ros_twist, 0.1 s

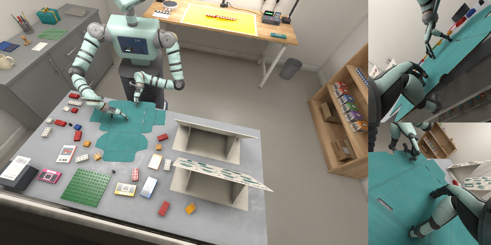R 522 -54 812, 1 3 -100, -1 100 3, 81, tips 16 -12 102, 18 89 104, 4 92 105. L 373 34 796, 43 2 -90, -90 -3 -43, 28, tips 13 -12 90, 13 -68 91, 5 -37 63. Base. Camera 1166 348 1741, -57 3 -82, -5 100 7

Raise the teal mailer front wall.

right_twist: {linear: {x: 0.000, y: 0.000, z: 0.000}, angular: {x: 0.00, y: 0.00, z: 0.00}}
right_gripper: {position: 0.073}
right_thumb: {thumb_x: 0.009, thumb_y: 0.000, thumb_z: 0.002}
right_index: {index_x: 0.000, index_y: 0.000, index_z: 0.000}
right_middle: {middle_x: 0.000, middle_y: 0.000, middle_z: 0.000}
left_twist: {linear: {x: 0.030, y: 0.003, z: 0.030}, angular: {x: 0.00, y: 0.00, z: 0.00}}
left_gripper: {position: 0.028}
left_thumb: {thumb_x: 0.000, thumb_y: 0.000, thumb_z: 0.000}
left_index: {index_x: 0.000, index_y: 0.000, index_z: 0.000}
left_middle: {middle_x: 0.000, middle_y: 0.000, middle_z: 0.000}
cmd_vel: {linear: {x: 0.000, y: 0.000}, angular: {z: 0.00}}
